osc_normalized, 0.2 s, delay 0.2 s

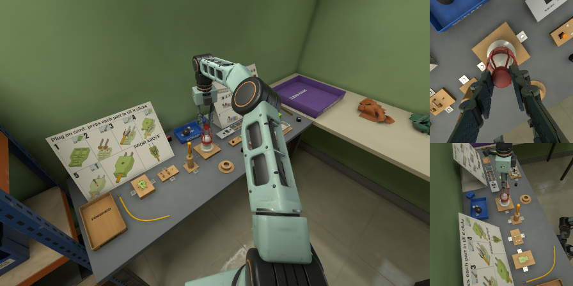R 701 0 986, 0 0 -100, 9 -100 0, 28. Camera 1 116 1519, 71 -16 -68, -22 -97 0

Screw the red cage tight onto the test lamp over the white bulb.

[0.000, 0.000, -0.005, 0.000, 0.000, 0.000, 0.99]
